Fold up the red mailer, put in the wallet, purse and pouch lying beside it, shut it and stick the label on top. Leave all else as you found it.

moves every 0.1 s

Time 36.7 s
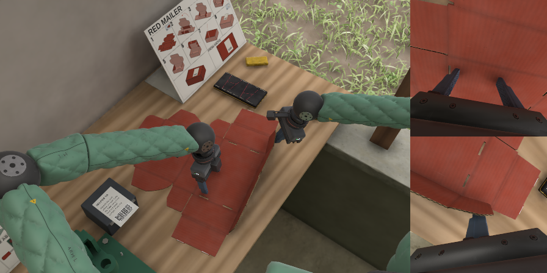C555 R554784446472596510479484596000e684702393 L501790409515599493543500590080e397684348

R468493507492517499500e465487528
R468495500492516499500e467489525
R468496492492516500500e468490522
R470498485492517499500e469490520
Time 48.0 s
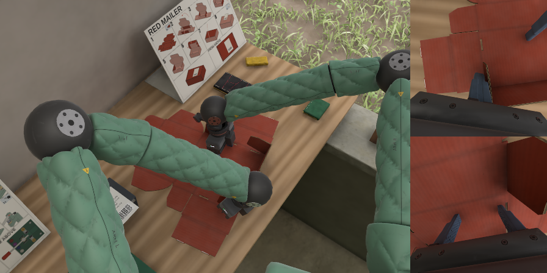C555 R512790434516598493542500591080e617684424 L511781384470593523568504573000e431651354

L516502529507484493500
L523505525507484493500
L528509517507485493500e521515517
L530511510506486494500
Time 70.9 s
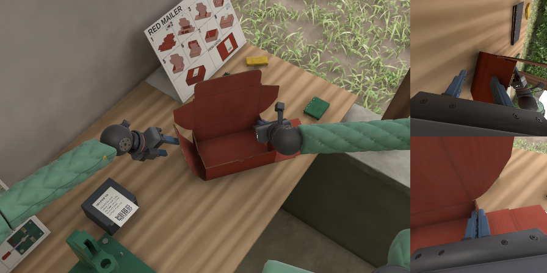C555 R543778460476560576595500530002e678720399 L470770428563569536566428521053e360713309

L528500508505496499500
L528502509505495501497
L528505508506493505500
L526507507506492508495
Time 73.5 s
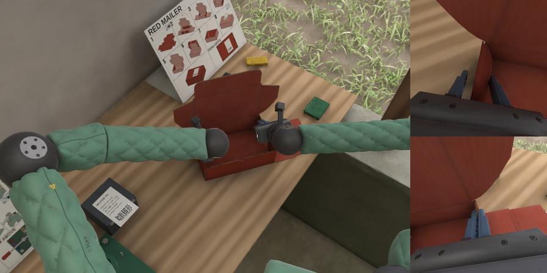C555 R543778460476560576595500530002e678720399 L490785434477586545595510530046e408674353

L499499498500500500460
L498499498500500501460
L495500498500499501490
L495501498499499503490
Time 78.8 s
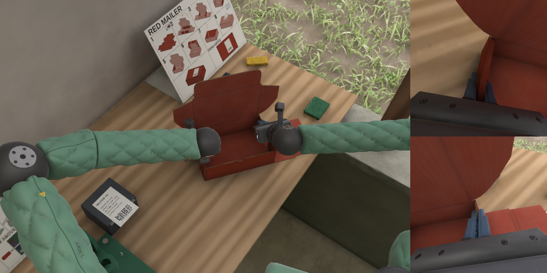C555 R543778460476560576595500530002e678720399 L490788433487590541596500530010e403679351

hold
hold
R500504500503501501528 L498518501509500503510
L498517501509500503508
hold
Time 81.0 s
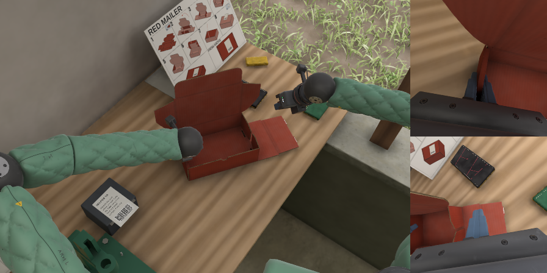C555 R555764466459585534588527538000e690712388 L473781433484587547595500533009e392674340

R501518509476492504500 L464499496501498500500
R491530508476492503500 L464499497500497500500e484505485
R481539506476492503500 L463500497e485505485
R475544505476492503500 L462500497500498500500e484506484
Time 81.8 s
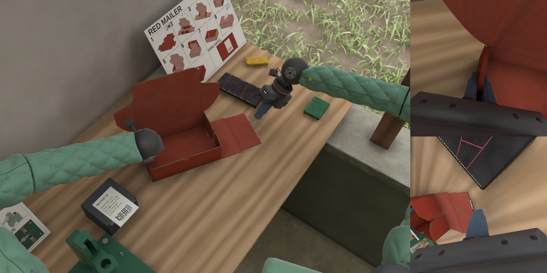C555 R540787472451585480578553532000e668719407 L444783432482587546592500538009e377676324

hold
hold
hold
hold
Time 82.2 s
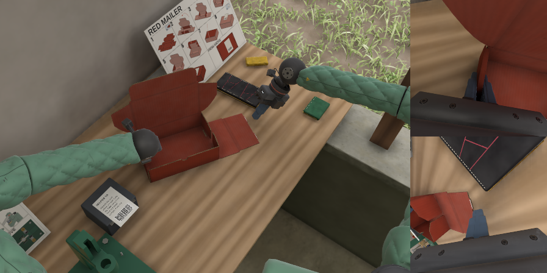C555 R539787472451585480578553532000e667719408 L443783432481587546592500538009e377677323

R499498498
R499497498
R500497498
L500500499
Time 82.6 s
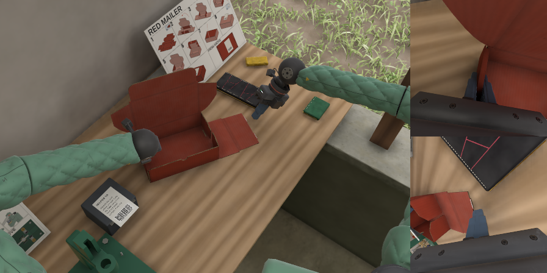C555 R539787472451585480578553532000e667719408 L443783432481587546592500538009e377677323

hold
hold
R498501498 L499500499502500498500
R496503497 L498499498503500496500
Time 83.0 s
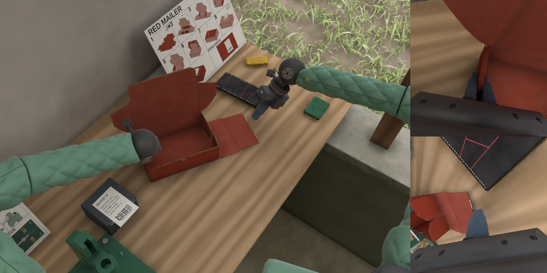C555 R539787472451585480578553532000e667719408 L443783432482587546592498538009e376677323

R494504496 L498499498503500494500
R494503496 L497500498503500495500
R492501495
R490499495 L499500498501500499500
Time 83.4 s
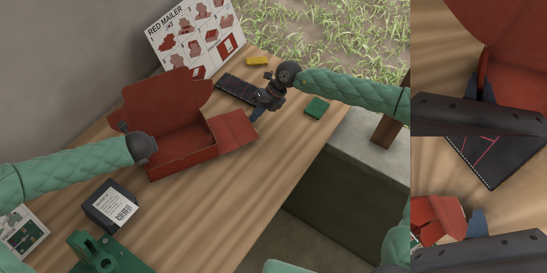C555 R537789471451585480578553532000e666720409 L442783432487586549592492538009e373680320

R488499494
R488497494
R489486494500501503500
R490474494500502506510
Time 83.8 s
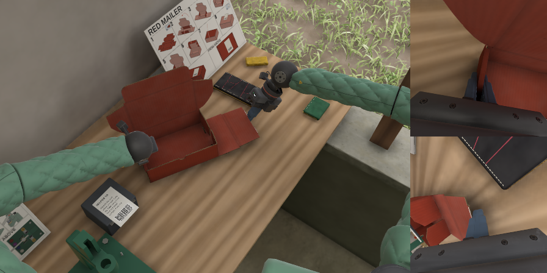C555 R532786469449584480577555532000e664720410 L442783432487586549592492538009e373680320

R486469492500502509509e502498499 L500500499500500501500
R481471490500502511519e500499500 L501501499500500502500
R478474490500503512500 L501502499499500503500
R478476489500504511529 L501503499499500503500
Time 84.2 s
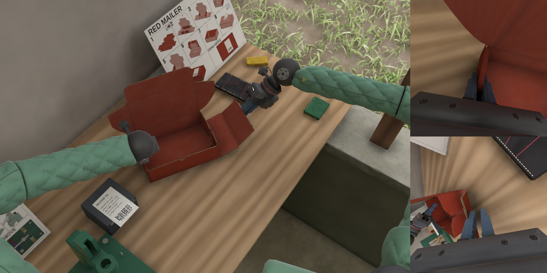C555 R525775466436575483569566529022e666719408 L443783432484587547592496538009e374679321

R477481489500504510500 L501504499499500504500
R474488487501504508520 L501505499499500503500
R473492488502504506500 L501505499
R473494488503504505513
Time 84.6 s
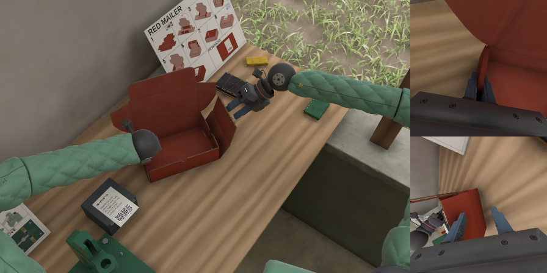C555 R514770461428568488564572526063e666720409 L443783432481587546592500539009e376678323

R472499487503504504500
R472502487504505502497
R473505487507507500500
R475506488510508498495e480484511
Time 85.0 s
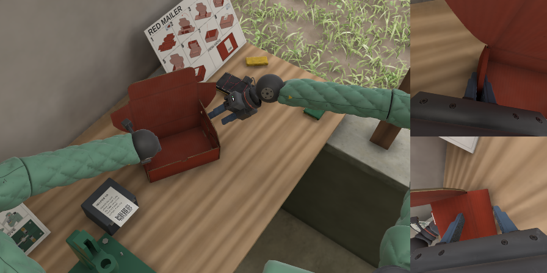C555 R503772457426567499564572526061e662719411 L443783432481587546592500539009e376678323

R478504489511507494500e478477512
R480500490512506491500e474477513 Le503505507
R482498491512505490500e473480513
R485499492512505489500
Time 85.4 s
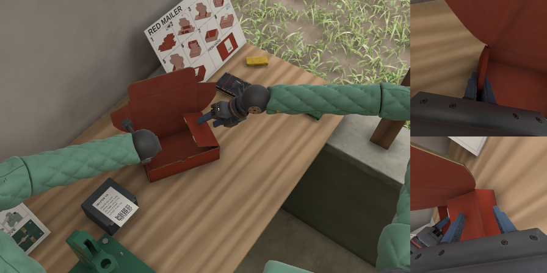C555 R496772454434574517574559531061e654709415 L443783432481587546592500539009e377677324

R488501494511504487500
R491502495511503486500
R495504497510502486500
R498505498510501486500e470487510
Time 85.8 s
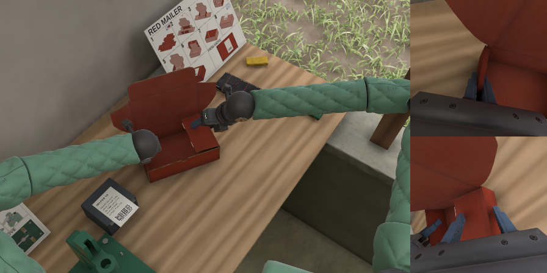C555 R493773452449581530585540535061e644703419 L443783432481587546592500539009e377677324

R499506499509501486500
R499506499509501485496
R500507499508501485500
R501508500508501485493
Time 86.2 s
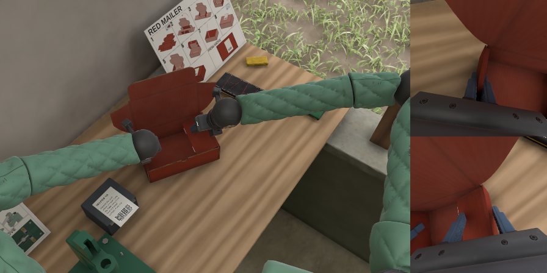C555 R493777452467585540591518538054e634698422 L443783432481587546592500539009e377677324

R501509500507500484500e466488508
R503511500507500484492e465489507
R509516503506500485500e473496506
R515520505505500488500e481501504
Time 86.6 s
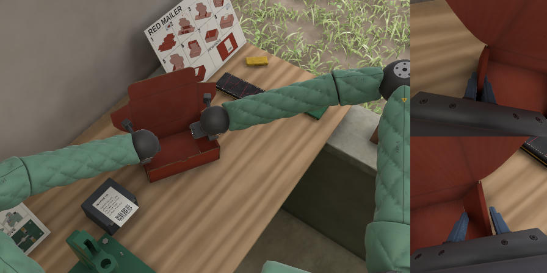C555 R495783453485586548592494538046e623693425 L443783432481587546592500539009e377677324

R512514505503500492500e488502503
hold
hold
hold
R501500499499501499460
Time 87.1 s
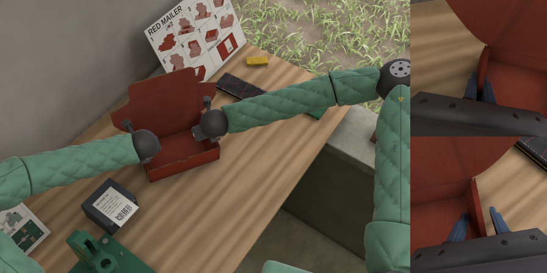C555 R497785454489586550592490539047e621693425 L443783432481587546592500539009e377677324

R502500498499501499460
R503501498498501499460
R506502499498501499490
R505504499497501499490
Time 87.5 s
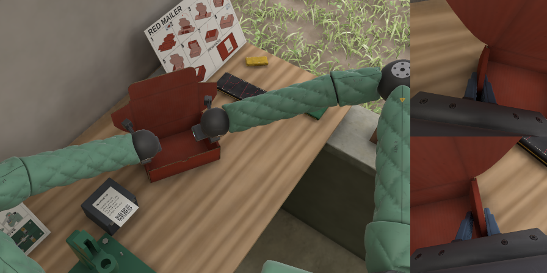C555 R497785453487587547592493538024e623694425 L443783432481586547592499538009e377677324

R504504499496501501490
R504504498495500504490
R505504498495500505490
R504504498497500500490
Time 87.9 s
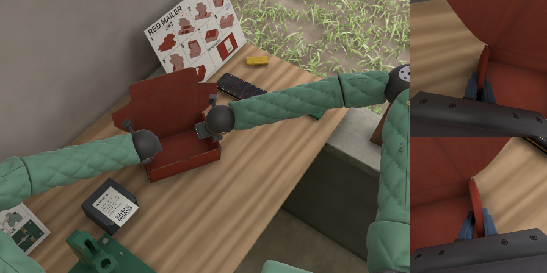C555 R497785453479588542592504538018e628697424 L443783432481586547593499538009e377677324

R504504498499500496491
R503504498500500495491
R503504498500500496491
hold
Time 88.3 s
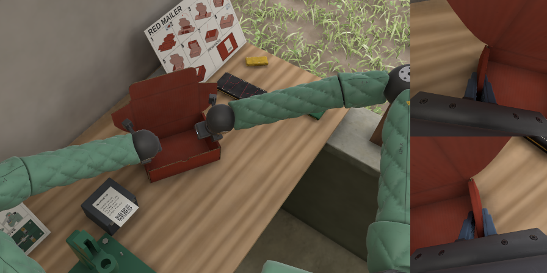C555 R497785453481589542592502538017e628696424 L443783432481586547592499538009e377677324

hold
R503501498499500499500
R503497499497500501500
R503496499496500503500e506502499
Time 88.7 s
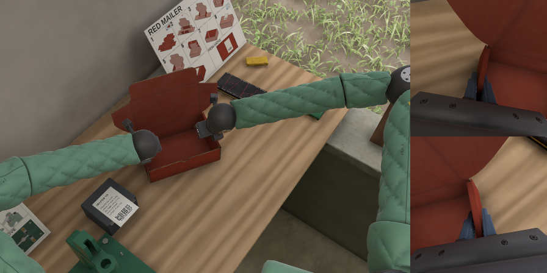C555 R497785453479589539592506538014e629697424 L443783432482586547593499538009e377677324

R502496499497500505492
R501496499498500504493
R501496499500500501493
R501497499501499496493
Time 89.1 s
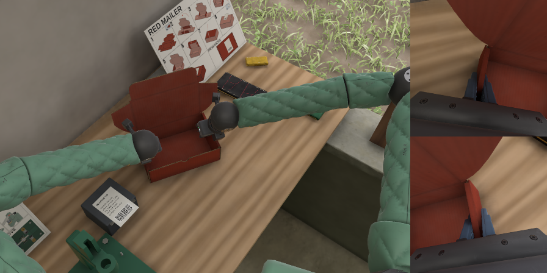C555 R498785453477589538592508538013e631697423 L443783432482586547593499538009e377677324

R501498499502499493500
R500499499502500495500
hold
R501499499501500499500
hold
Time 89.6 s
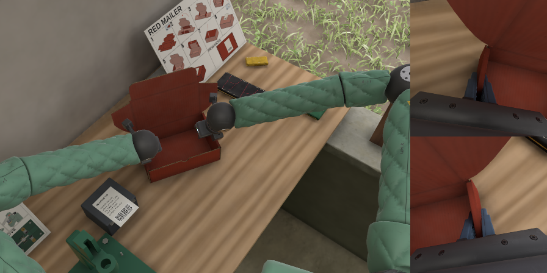C555 R498785453481590540593503538013e628696424 L443783432482586547593499538009e377677324

hold
hold
R501499499504500492500
R502499499506500487500
R500498498504499491495
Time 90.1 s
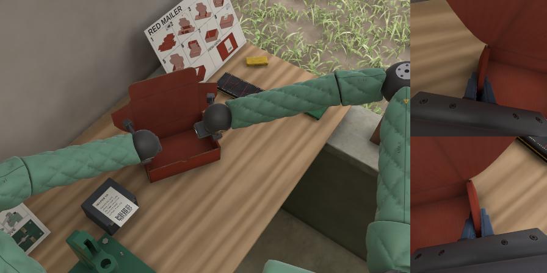C555 R498785454488590543592494538011e624694425 L443783432481586547593499538009e377677324

R500499498501500499495e493498501
R500498499499500502494e499503501
R501497499499500503495e501503500
R500497499499500502500e501505501
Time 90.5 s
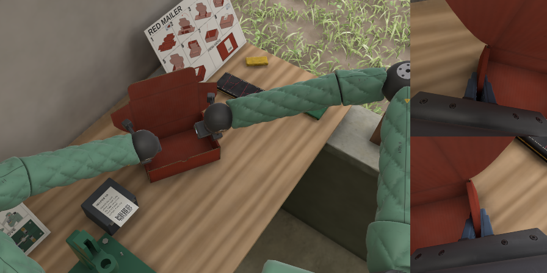C555 R498784454485590542592497538009e626694424 L443783432482586547593499538009e377677324

R500497498498500503500e503505500
Re501505501
hold
hold
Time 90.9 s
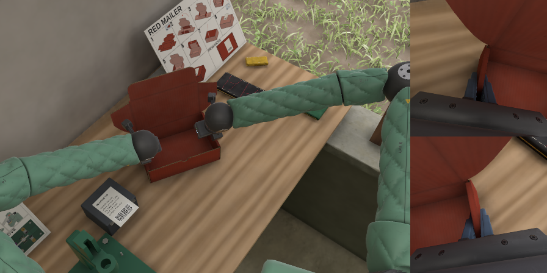C555 R498784454484590541593499538009e626694424 L443783432482586547593499538009e377677323

hold
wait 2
R500503499500499502507
R499508499502499503500
R499512499503499502500
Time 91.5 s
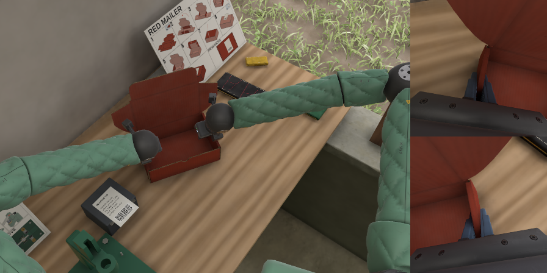C555 R498785454483589542593500538009e627695424 L443783432481586547593500538009e377677324

R499516499503499501500
R498519500503499502507
R498521500505499502500e492515504
R498520501e495512503
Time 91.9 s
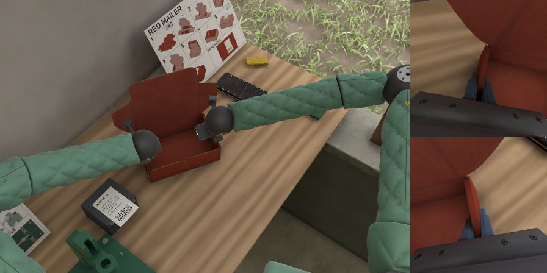C555 R498788453484589542593500537010e626697425 L443783432481586547593499538009e377677324

hold
hold
hold
R498517502508499504516 L499504499500500500517
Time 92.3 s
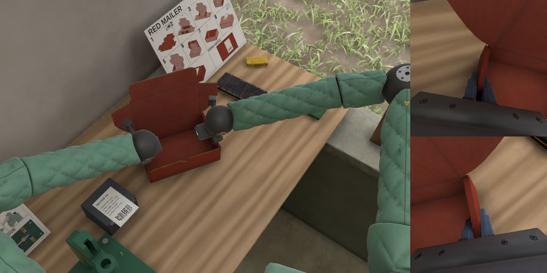C555 R498788453484590540593500537010e625696425 L443783432481586547593499538009e377678324

hold
hold
R498517503
hold
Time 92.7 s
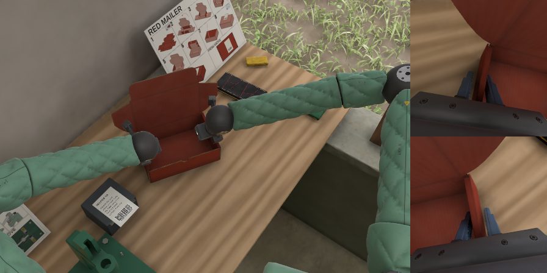C555 R498788453483590539592501539026e626696425 L443785432481587547593499538026e377678324

hold
R499514503 L499496499
R499501504 L499485499
R499487504 L500472499
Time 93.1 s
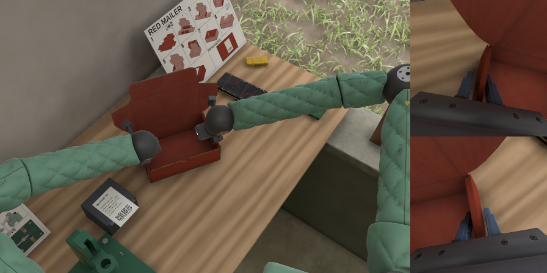C555 R498788453483590539592501539026e626696425 L443783432481587546592500538026e377677323

R499473503e502493499 L501463499e503482494
R499463500e503485497 L501462498
R500459498 L500466497
R502460499 L498472497
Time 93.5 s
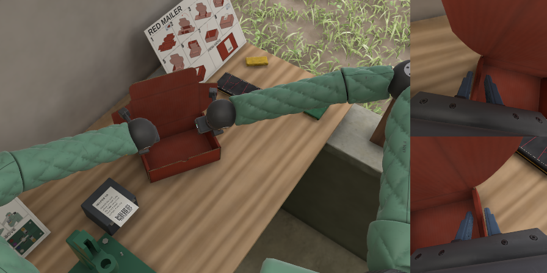C555 R498776454481587546592500538026e629691423 L443769432481586547593500538026e377669319

R512461506 L495475498
R525464513500499499540e524489490 L492478497
R541476520496494496540e534495487 L489479496
R550489524492489493540e538501486 L488478495500500500514
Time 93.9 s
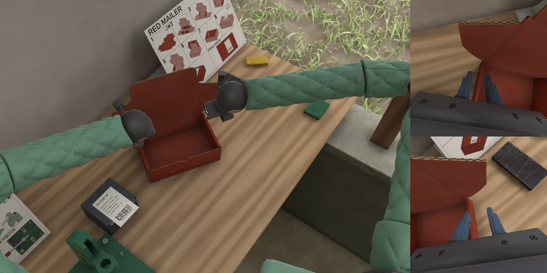C555 R507762459481588544591499541047e640686418 L440759431481586547593499538026e375665314

R554498529489486491540 L486479495
R549500533488484490540 L486481495
R540500542488483490524 L484481495e497496491
R527500548489484490500 L484481495499504500500
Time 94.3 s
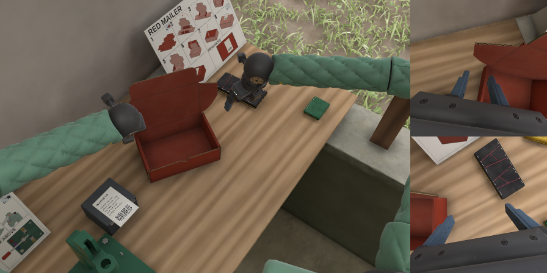C555 R528762473485596525579496561110e652689413 L434751429481587547593500538040e372663307

R512500553489484490500 L485481495498516501500
R499501554489484490500e449504522 L487482494497530501500
R491507552490485491500e440507524 L489483494497536500500
R490514547491486491500e436514524 L489483494497537500500
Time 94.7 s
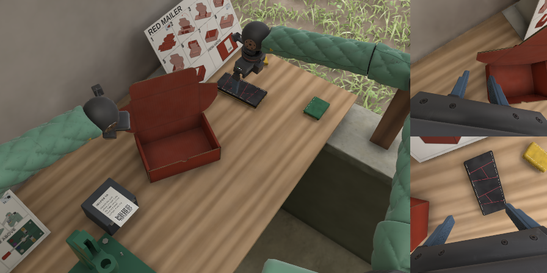C555 R530763495495600506564499577110e637690420 L429744428497588547600501504040e366665297

R493528535494490494500e447520520 L490481494497537500500
R496543519497495497500 L491482493496537501500
R500542506500499499500 L492486497496538501500
R501522501 L494491507496540501500
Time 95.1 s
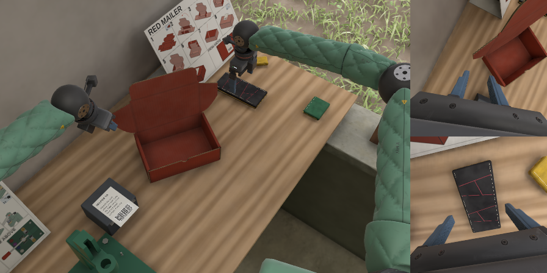C555 R529778505500600499556501583110e625697425 L425737427519591538589501454040e360673291

R500504499 L494497514496541500500
L494500517496540500500e509525541
L493500518497535500500e513519542
L493499519498527500500
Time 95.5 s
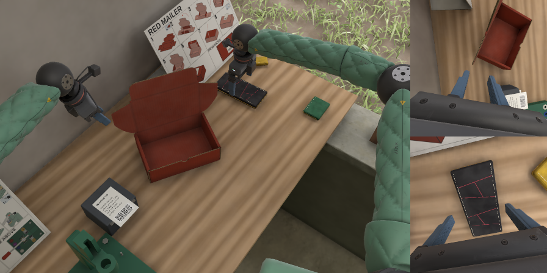C555 R528780505500600500556500583110e625698425 L422737433534592517551497414040e362682303

L495499514499518500500
L498498506
L499498500
hold
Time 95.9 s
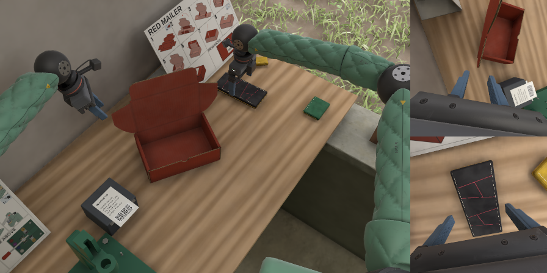C555 R528780505500600500556500583110e625698425 L421737438537592511537496407040e365684308

hold
hold
hold
R501500500 L500499500
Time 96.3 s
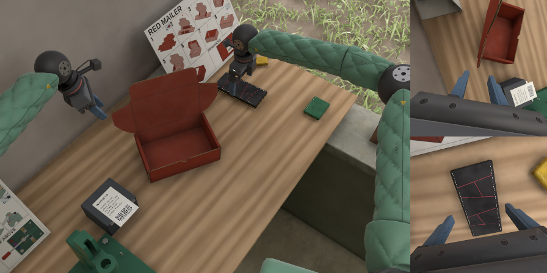C555 R528780505500600500556500583110e625698425 L421737438537592511537496407040e365684309

hold
hold
hold
R499507501
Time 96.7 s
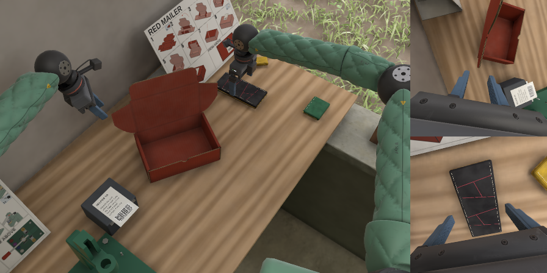C555 R529780506500600500556500583110e625698425 L421737438537592511537496407040e365684309

R498516504
R498520503
R499514501 L500499499
R500511499
